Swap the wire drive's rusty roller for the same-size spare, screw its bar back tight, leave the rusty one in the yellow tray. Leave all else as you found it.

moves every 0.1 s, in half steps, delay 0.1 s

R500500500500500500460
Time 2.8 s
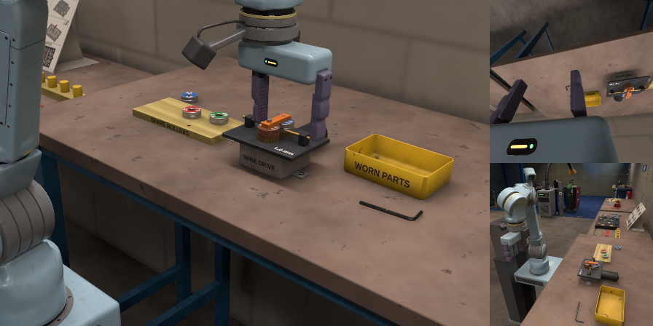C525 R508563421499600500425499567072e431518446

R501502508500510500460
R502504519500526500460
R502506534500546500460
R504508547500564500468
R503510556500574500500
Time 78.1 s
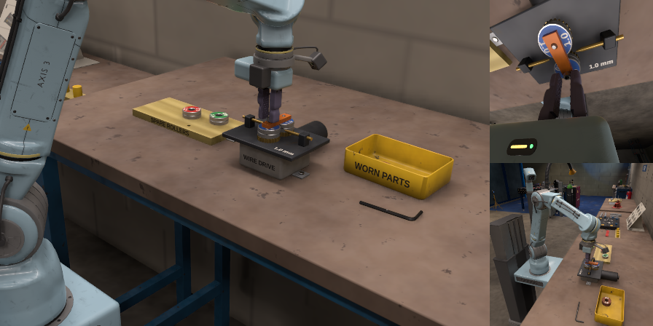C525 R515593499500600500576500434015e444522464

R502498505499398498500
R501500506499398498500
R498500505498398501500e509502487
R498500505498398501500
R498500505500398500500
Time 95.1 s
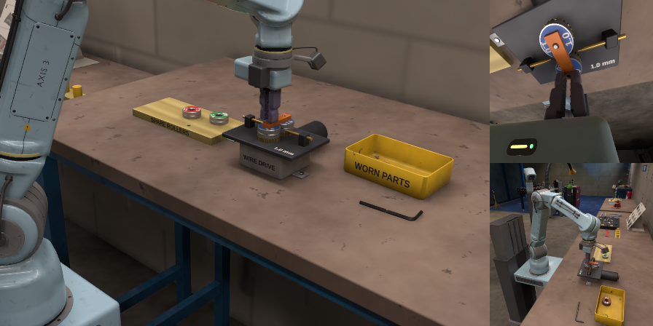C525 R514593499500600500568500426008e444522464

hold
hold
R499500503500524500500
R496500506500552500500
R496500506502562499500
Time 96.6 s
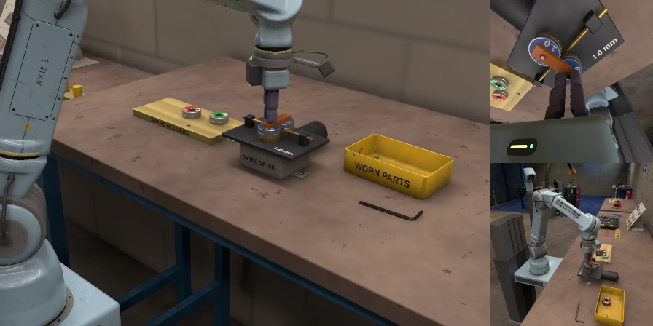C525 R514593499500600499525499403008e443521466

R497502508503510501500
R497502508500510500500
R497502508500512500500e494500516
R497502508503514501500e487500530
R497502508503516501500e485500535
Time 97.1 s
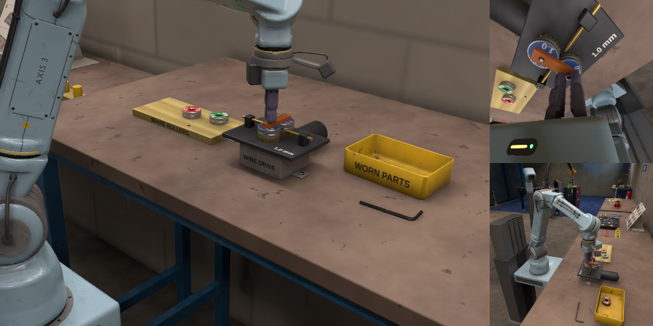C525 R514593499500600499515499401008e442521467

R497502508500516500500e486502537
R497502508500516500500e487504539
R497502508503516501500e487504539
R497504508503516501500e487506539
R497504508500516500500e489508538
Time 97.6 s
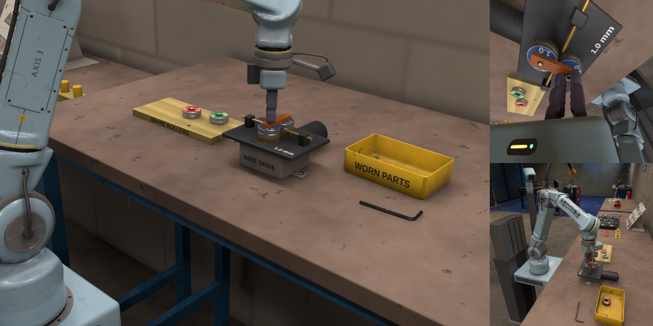C525 R514593498500600500498500400008e438522477

R497504508501520502500e488510547
R498504510501526502500e486514557
R498504510500528500500e485518564
R498504510502528499500e487522563
R497504508502522499500e489520553
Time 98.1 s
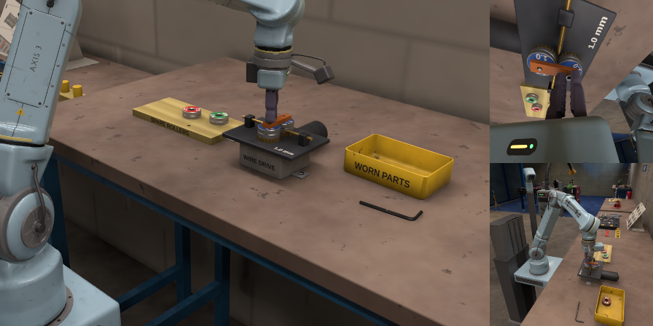C525 R514593498500600499475499403008e435525490

R497504503
R496504502e497504512
hold
hold
R500500500500500500500
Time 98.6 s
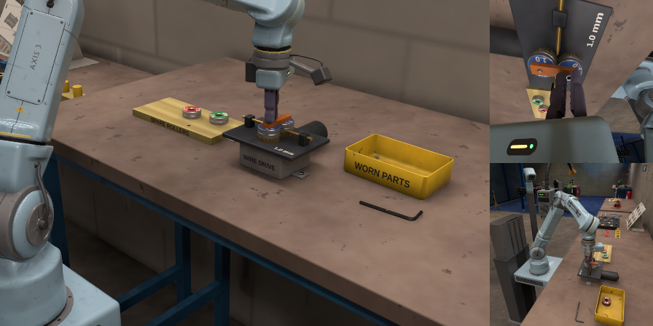C525 R514593498500600500468500405008e433528497

hold
hold
hold
R500500500500500500522
hold
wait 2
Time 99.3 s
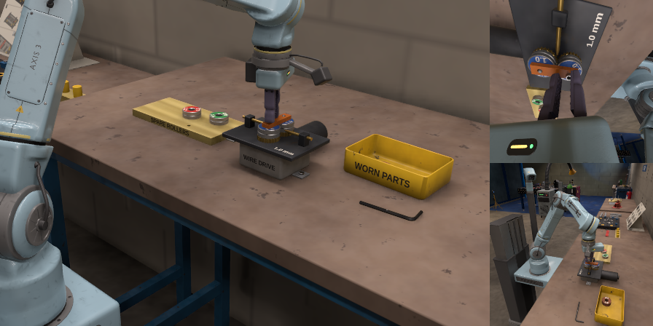C525 R514593498500600500468500405015e433528497

hold
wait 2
R497498499
R495496498e496502506
R497484497501500502500e495504513
R497468499e495506513
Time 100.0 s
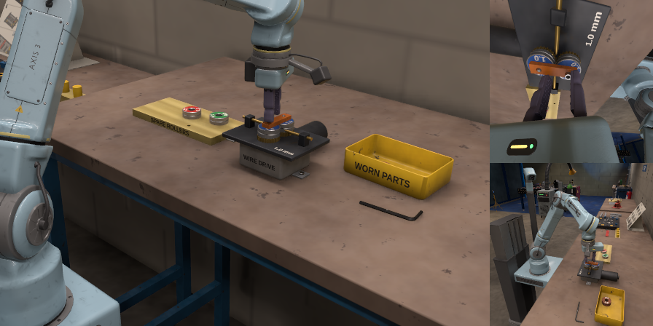C525 R514592498500600500468500405030e433528498

R489440494e483502512
R475414487e471498509
R452414478e455494503
R434428466498500501540e440492503
R438450469498500501540e446496507
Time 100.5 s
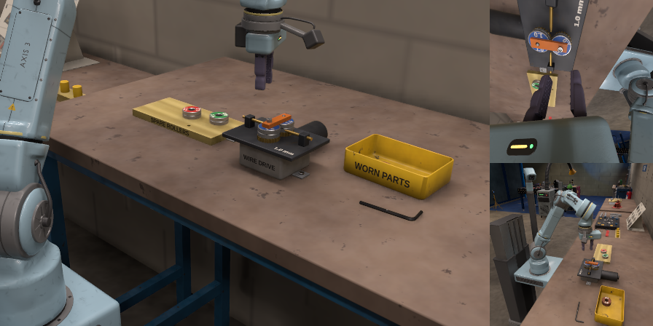C525 R508575495500600500468500405030e426528500

R457470478500500500540e466502511
R477488488e484504509
hold
hold
hold
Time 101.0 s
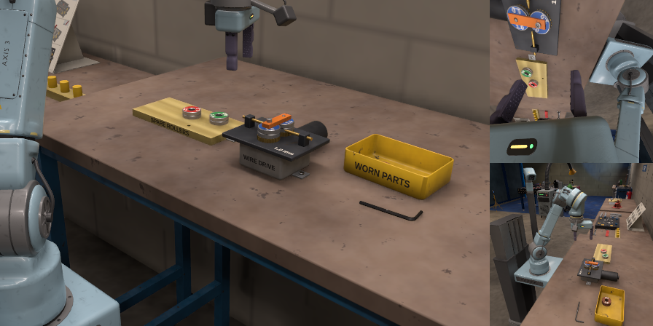C525 R498567490500600500468500405072e417527502

hold
hold
hold
hold
hold
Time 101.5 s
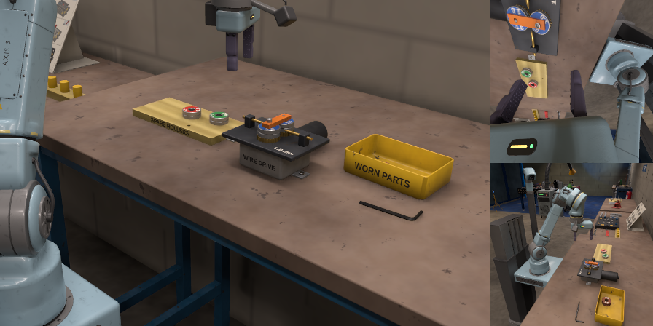C525 R498567490500600500468500405072e418527502

hold
hold
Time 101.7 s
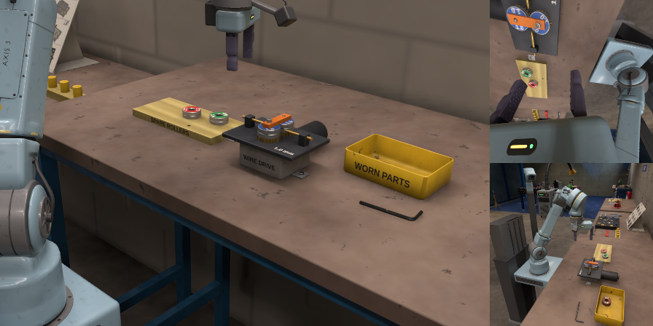C525 R498567490500600500468500405072e418527502

hold
hold
hold
hold
hold
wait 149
done
